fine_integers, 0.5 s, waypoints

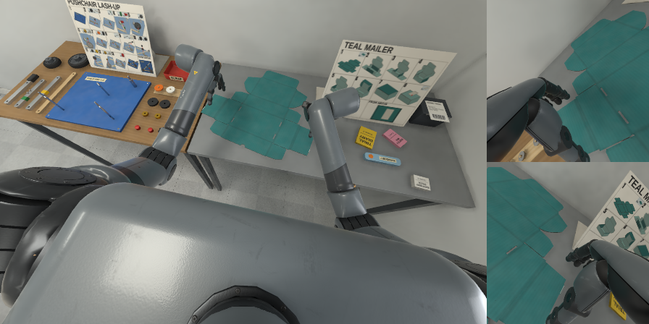R 578 -185 907, -11 2 -99, 98 -18 -11, 96, tips 17 -10 122, 29 102 125, 6 104 125, -18 107 121. L 646 252 917, -12 2 -99, -98 18 12, 96, tips 17 10 122, 29 -102 125, 6 -105 125, -18 -107 121. Base. Head 12 66. Camera 109 12 1455, 40 9 -91, 21 -98 0
57838,-18522,90692,-23539,-19510,1095,9600,1695,-1046,12209,2861,10168,12496,560,10425,12527,-1800,10721,12129,64618,25243,91748,19585,-23530,-1368,9600,1697,1007,12199,2868,-10233,12475,560,-10452,12486,-1798,-10697,12133,0,0,0,2104,11455

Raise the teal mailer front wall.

60664,-17445,84555,-23939,-18602,1477,9600,1697,-1324,12168,2861,10568,12396,560,10725,12527,-1769,10785,12046,72078,27264,84870,19603,-23634,-1307,9600,1698,1306,12182,2872,-10601,12328,560,-10792,12448,-1838,-10689,12138,84,0,-7,2104,11455
